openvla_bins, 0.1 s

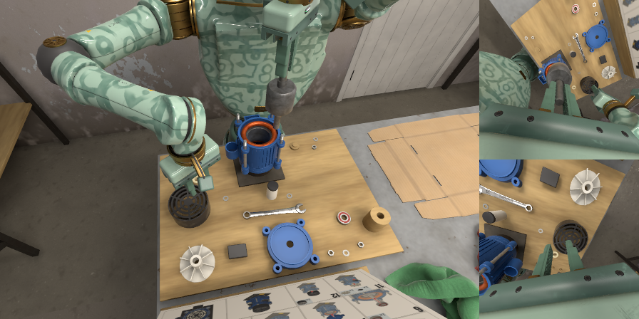R -94 59 581, 2 59 81, -75 54 -37, 27. L 84 -175 477, 2 59 81, -55 68 -48, 14. Base. Camera 1483, -2 -59 -81

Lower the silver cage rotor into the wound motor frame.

128 128 128 128 128 128 62 121 124 132 128 128 128 0 128 128 128
